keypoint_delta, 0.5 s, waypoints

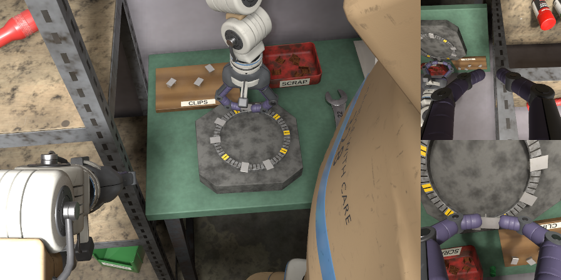R 28 823 617, 0 100 0, -99 0 16, 18, tips 0 -18 129, 0 16 130. L -190 606 340, -4 83 56, -100 0 -7, 14, tips 0 15 146, 0 -15 147. Base. Camera 896, -5 83 55, 100 6 0

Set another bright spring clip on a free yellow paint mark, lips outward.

R586518460485499507514499492t500503499i500494497 L500500500495500499504500500t500500500i500500500 B500500500
